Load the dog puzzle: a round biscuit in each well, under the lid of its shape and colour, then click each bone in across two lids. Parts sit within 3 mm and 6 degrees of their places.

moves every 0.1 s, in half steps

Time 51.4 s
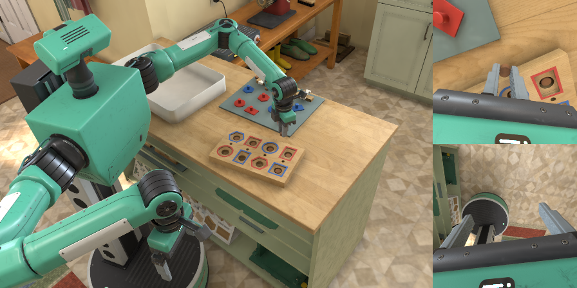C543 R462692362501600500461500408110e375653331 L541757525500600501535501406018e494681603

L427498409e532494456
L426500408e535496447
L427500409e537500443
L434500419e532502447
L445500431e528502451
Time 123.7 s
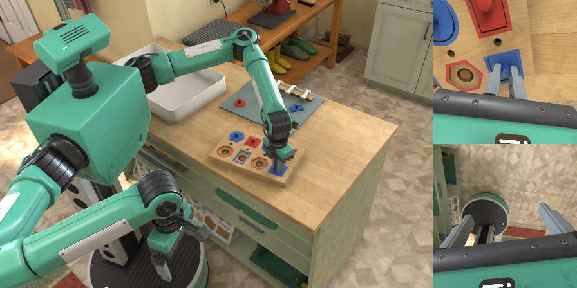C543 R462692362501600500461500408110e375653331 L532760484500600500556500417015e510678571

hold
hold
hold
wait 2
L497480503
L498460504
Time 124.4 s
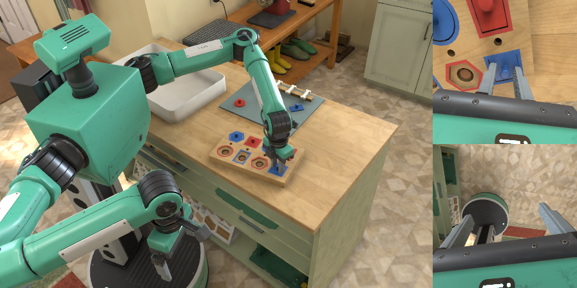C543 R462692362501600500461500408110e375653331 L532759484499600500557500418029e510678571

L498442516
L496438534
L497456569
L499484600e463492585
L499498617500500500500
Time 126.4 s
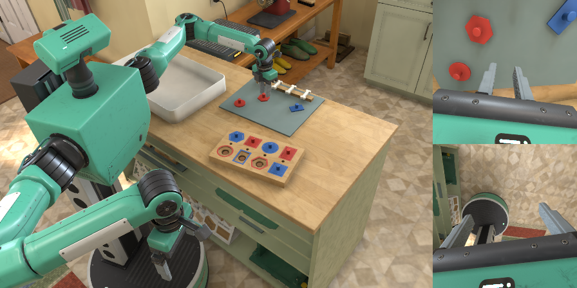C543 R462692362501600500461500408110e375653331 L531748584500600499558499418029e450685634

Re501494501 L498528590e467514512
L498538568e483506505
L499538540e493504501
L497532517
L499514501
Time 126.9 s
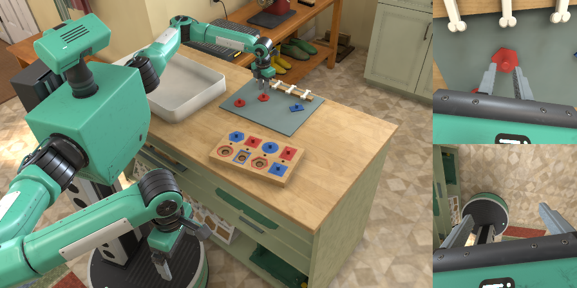C543 R462692362501600500461500408110e375652331 L531757603500600500558500418029e445688636

L497504500
hold
hold
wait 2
L497498497
L497498494
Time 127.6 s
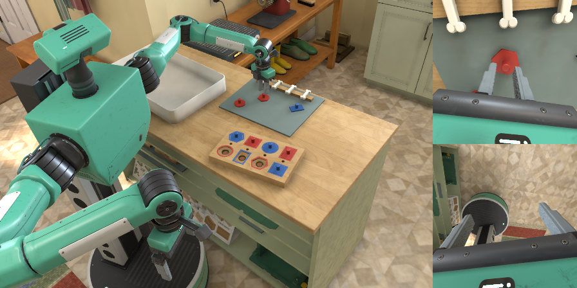C543 R462692362501600500461500408110e375652331 L531758603500600500558500418029e445688636

hold
hold
hold
L497508500
L499518499
L499524499
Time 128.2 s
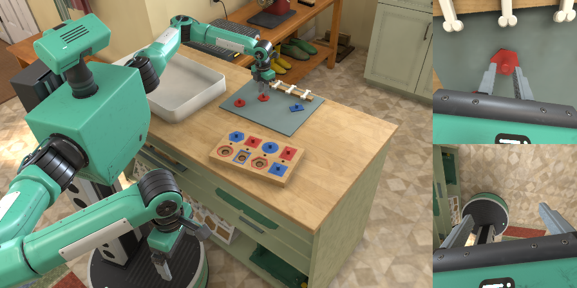C543 R462692362501600500461500408110e375652331 L531760602500600500558500418029e445687636

L499522499
L497516500
L497508500
L499502499
L499500499
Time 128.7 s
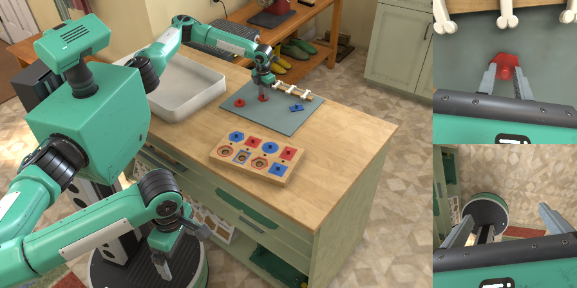C543 R462692362501600500461500408110e375652331 L531764602500600500558500418029e446687636

hold
L497498500500500500482
hold
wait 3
L499496499500500500495
hold
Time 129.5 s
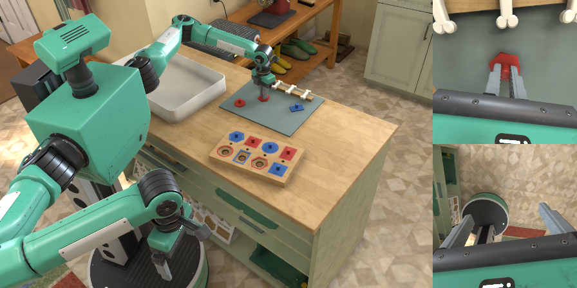C543 R462692362501600500461500408110e375652331 L531764602500600500558500418015e446687636

hold
hold
L497480500500502500500
L497460494500504500500
L495434477500510500500
L491422456500512500500
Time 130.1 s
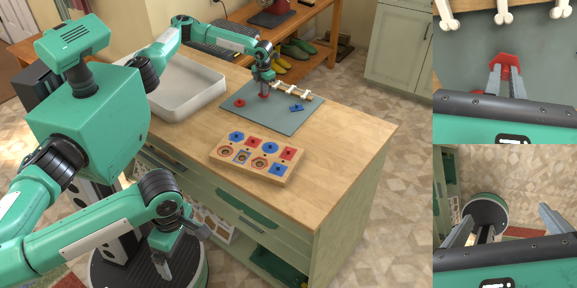C543 R462692362501600500461500408110e375652331 L531759601500600500556500417014e445687636

L488436426500514500500
L484462402500514500500
L483484389501514501500
L483496386500514500500
L482498385500516500500
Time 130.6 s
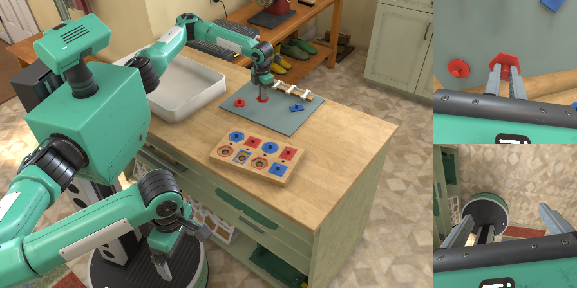C543 R462692362501600500461500408110e375652331 L527748576500600500544500410014e454684633

L482498385499516501500
L482498385499514501500
Re503500500 L483498386499514499500e573478455
L483498386499514499500e575476451
L483496386499514499500e578476442
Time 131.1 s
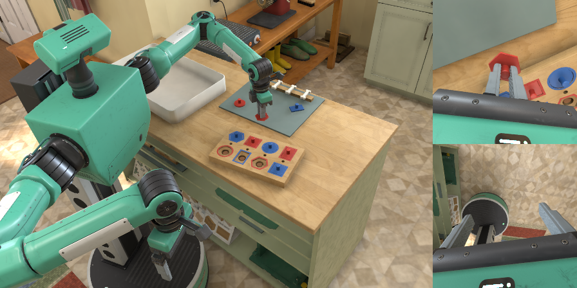C543 R462692362501600500461500408110e375652331 L523748546500600500531500405014e472680623

L480498386499514501500e581478431
L483496386499514501500
L483498386499514501500
L483498386499516499500
L482504388499516499500
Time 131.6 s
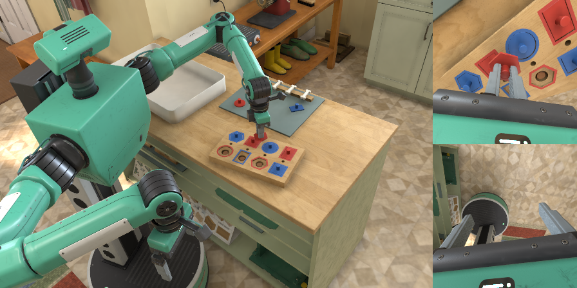C543 R462692362501600500461500408110e375653331 L519748516500600500519500402014e493675603

L481508391499514501500e565492405
L484522408499512501500e553494411
L489534428499512499500e540506429
L492536460499510499500
L495530483
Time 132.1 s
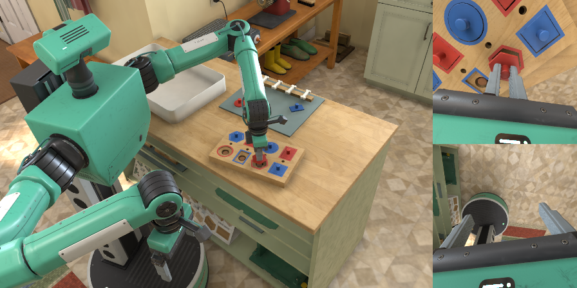C543 R462692361501600500461500408110e375652331 L516755494499600500507500400014e505675584

L499516499
L499504501500502500500
hold
hold
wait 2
L500500503
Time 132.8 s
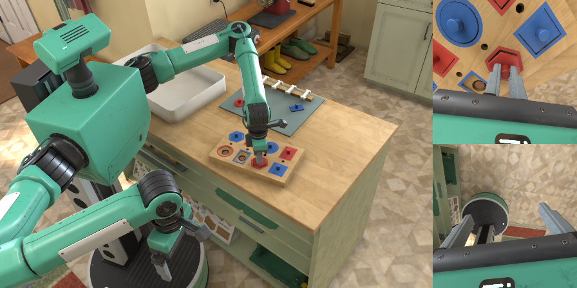C543 R462692362501600500461500408110e375652331 L516757494499600500506500400014e505676583

L498500504
hold
hold
hold
L499502501
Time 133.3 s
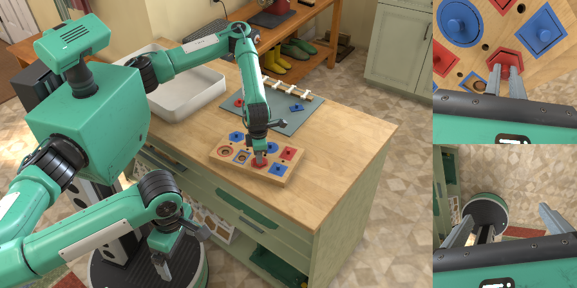C543 R462692362501600500461500408110e375652331 L516757494499600500506500400014e505676583

L499504501
L499508501
L499508501
L499508501
L499506501
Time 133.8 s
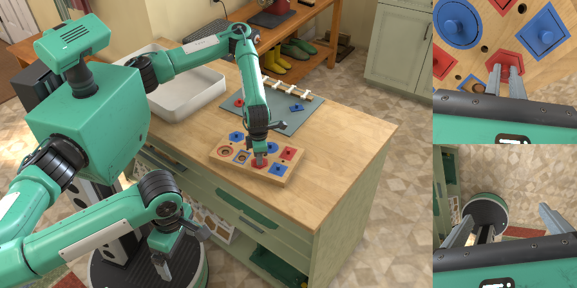C543 R462692362501600500461500408110e375652331 L516759494499600500506500400014e505677583

L497504500
hold
hold
hold
L499500501500498500514
hold
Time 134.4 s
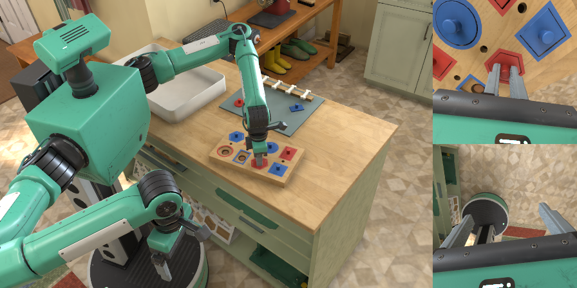C543 R462692362501600500461500408110e375652331 L516760494499600500506500400027e506678583

hold
hold
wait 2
L499480501
L500460503
L507442516
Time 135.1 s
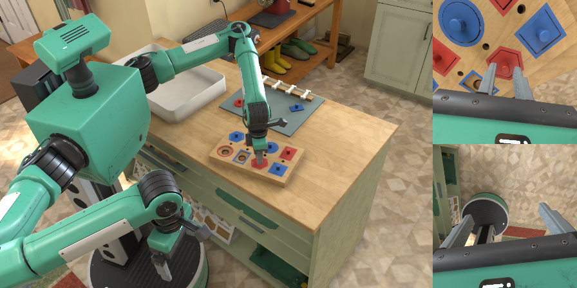C543 R462692362501600500461500408110e375652331 L516755494499600500507500400028e505676583

L516438534
L535458563e470482553
L549484589
L558498602
L557498603
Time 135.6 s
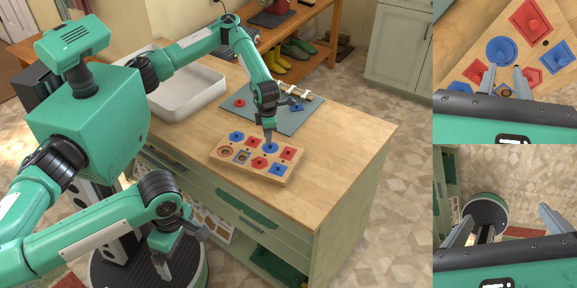C543 R462692362501600500461500408110e375653331 L528748514499600500507500400028e496674598

L557500603500498500500
L556498602e462508547
L557498600e464506543
L557498600e467506537
L557500603e471508530
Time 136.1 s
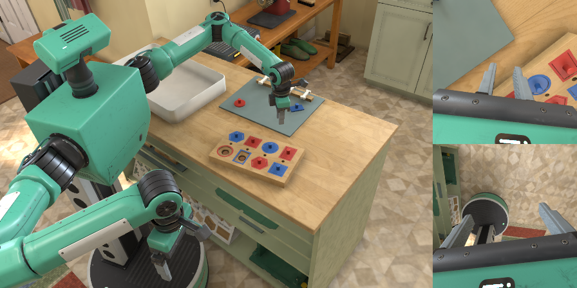C543 R462692362501600500461500408110e375652331 L543748541499600499508499400028e486677611

L556498602501498499500e478502521
L557498600
L557498600
L556504602
L553512596
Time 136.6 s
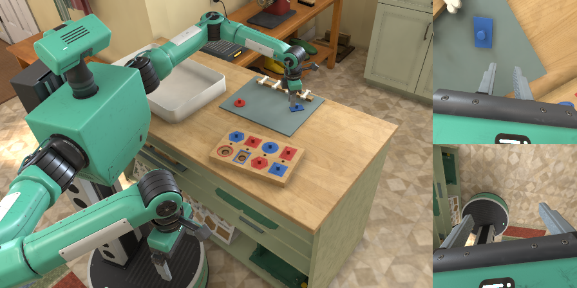C543 R462692362501600500461500408110e375653331 L558749567499600500508500400028e480678616

L546526580
L535538560501498499500
L519540534
L507532513
L501516501
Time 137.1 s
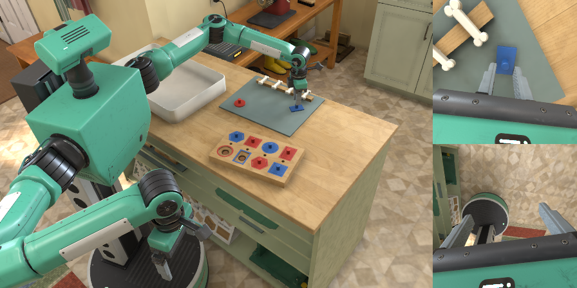C543 R462692362501600500461500408110e375653331 L565757579499600500509500400028e481681615

hold
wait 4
L497496497
hold
hold
hold
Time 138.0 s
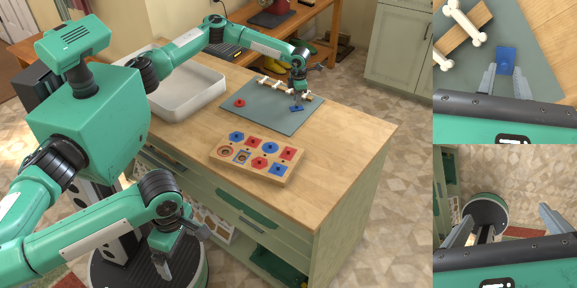C543 R462692362501600500461500408110e375653331 L565758578500600500509500400028e482681615

L497508500
L496520498
L496526498e509502492
L497522500e510498490
L499516501
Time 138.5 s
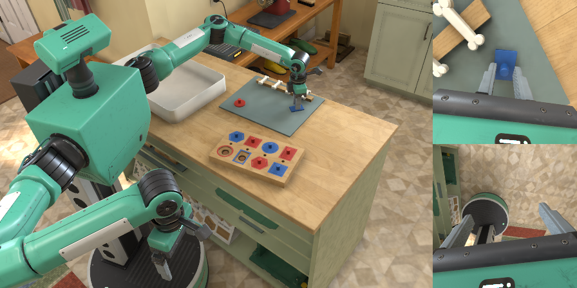C543 R462692362501600500461500408110e375652331 L565763578500600500509500400028e483681615

L497508500
hold
L499500499
L499498499500500500482
L497498500
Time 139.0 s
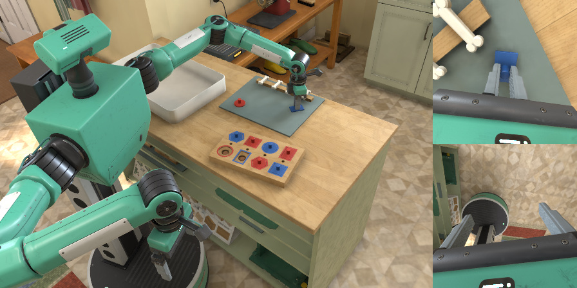C543 R462692362501600500461500408110e375653331 L565764578500600500509500400015e483681614

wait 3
L499498499499500499495
hold
L497496500500500500500
hold
hold
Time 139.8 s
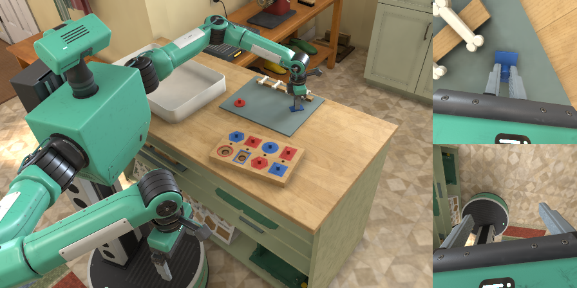C543 R462692362501600500461500408110e375653331 L564764578500600500509500400014e483682614

L499480499500496500500
L494458497500492500500
L482432484500486500500
L468420467500480500500
L448436442500476500500
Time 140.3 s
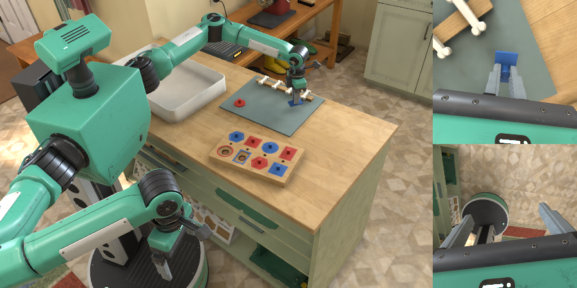C543 R462692362501600500461500408110e375653331 L561753575500600500519500402014e480679617

L433462423500474500500
L424484415500476500500
L423494413499476501500e501496499
L422498412499474501500e507492493
L422498412499474501500e514490486
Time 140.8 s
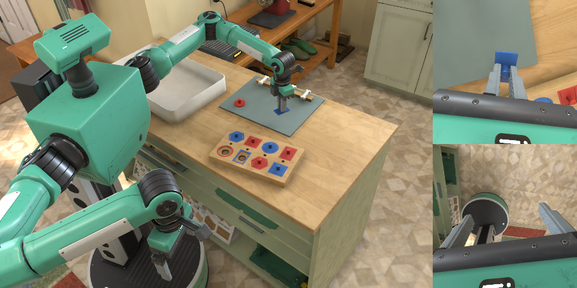C543 R462692362501600500461500408110e375652331 L545748556500600500538500408014e478678619

L422500412499476501500
L422498412499476501500
L422498412500476500500
L422500412500476500500
L422500412499476501500
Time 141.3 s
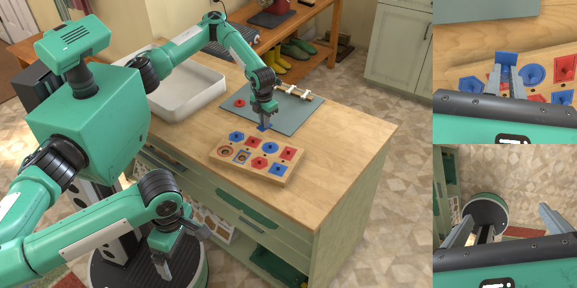C543 R462692362501600500461500408110e375653331 L523748530501600500560500420014e484677613

L423500413499474501500e545486452
L423504413499474501500
L426510416499476501500
L435524426499478501500
L449534444499480501500
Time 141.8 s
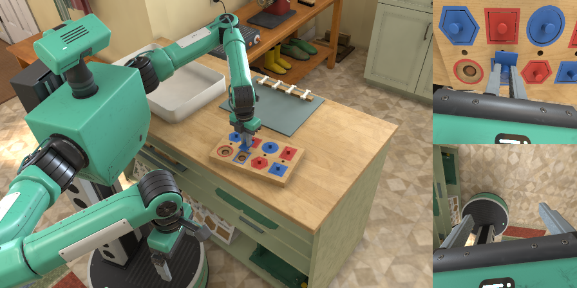C543 R462692362501600500461500408110e375652331 L504750508500600500576500435014e496675599

L470536468500484500500
L486530488500488500500
L496516498
L497504500
hold
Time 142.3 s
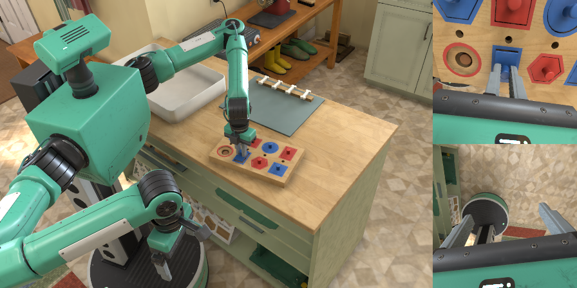C543 R462692362501600500461500408110e375652331 L500757504499600499582500442014e499678594

hold
hold
hold
L500500503
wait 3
L499502501
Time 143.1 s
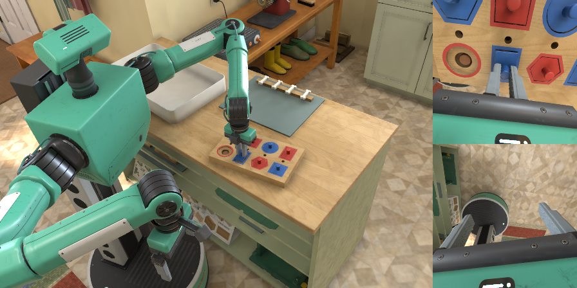C543 R462692362501600500461500408110e375653331 L500757504499600500581500442014e499678594

L499506501e503496494
L499508501
L499508501
L499510501
L499508501
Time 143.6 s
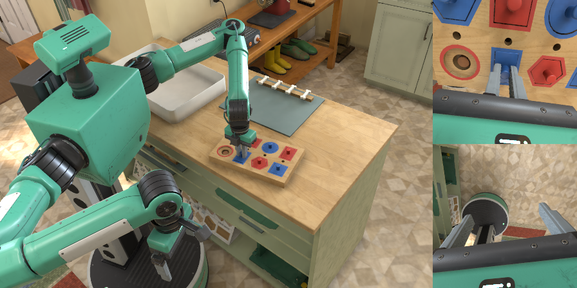C543 R462692362501600500461500408110e375653331 L500759504499600500581500442014e500678593

hold
hold
L497500500
L496500498
L494500497
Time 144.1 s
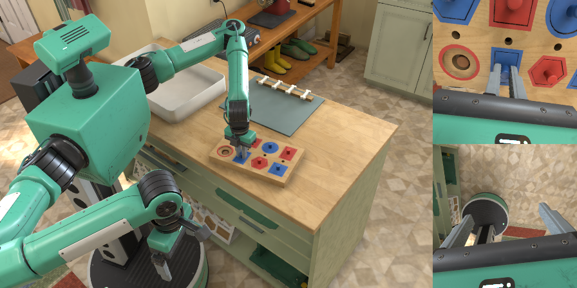C543 R462692362501600500461500408110e375653331 L500760504499600499581500442014e500678593

L493500498
L493502498
hold
hold
L496502498
hold
hold
L497498500500500500500
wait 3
L499498501
